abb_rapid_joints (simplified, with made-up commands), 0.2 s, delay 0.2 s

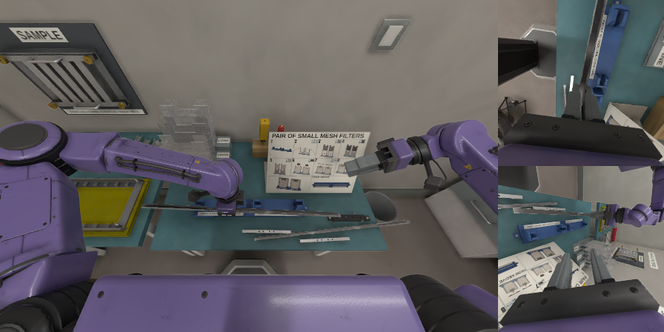R joints 128 100 59 117 -11 -95 35, 384 -287 1062, 0 83 -56, -19 55 81, 36. L joints 104 34 71 131 -63 -88 28, 323 60 911, 0 0 -100, 100 -5 0, 10. Torso joints 743. Base. Head 0 55. Camera 123 -1 1449, 57 0 -82, 0 -100 0
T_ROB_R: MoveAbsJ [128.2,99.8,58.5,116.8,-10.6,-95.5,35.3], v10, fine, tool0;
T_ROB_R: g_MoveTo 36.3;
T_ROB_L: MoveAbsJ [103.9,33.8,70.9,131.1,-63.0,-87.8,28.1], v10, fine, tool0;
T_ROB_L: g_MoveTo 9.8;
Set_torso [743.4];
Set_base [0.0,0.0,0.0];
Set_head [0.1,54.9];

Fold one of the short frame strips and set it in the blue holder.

T_ROB_R: MoveAbsJ [125.8,99.2,50.9,113.4,4.2,-88.3,24.2], v200, fine, tool0;
T_ROB_L: MoveAbsJ [118.9,35.8,80.1,129.3,-37.3,-98.2,27.4], v300, fine, tool0;
T_ROB_L: g_MoveTo 0.4;
Set_head [0.0,54.9];
